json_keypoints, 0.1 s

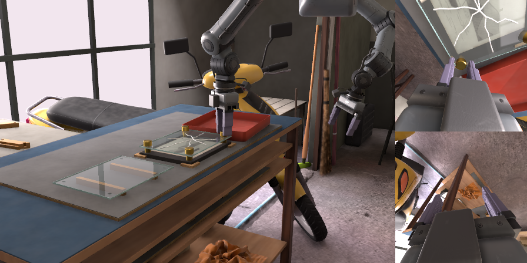R -67 -121 832, 30 0 -95, -73 65 -23, 94. L 248 422 920, 0 0 -100, 72 -69 0, 32. Base. Camera -167 1670 1260, 36 -90 -25, -93 -37 0
{"right": {"points": [-102.9, -120.7, 946.7, -25.8, -158.0, 845.1, -108.5, -83.9, 819.1]}, "left": {"points": [248.3, 421.5, 1040.4, 266.9, 404.0, 920.3, 229.5, 439.8, 920.5]}, "base": [0.0, 0.0, 0.000]}

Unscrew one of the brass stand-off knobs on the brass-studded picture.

{"right": {"points": [-102.9, -120.7, 946.7, -25.8, -158.0, 845.1, -108.5, -84.0, 819.1]}, "left": {"points": [248.2, 421.4, 1040.4, 264.7, 397.6, 920.3, 231.6, 446.2, 920.5]}, "base": [0.0, -0.1, 0.000]}
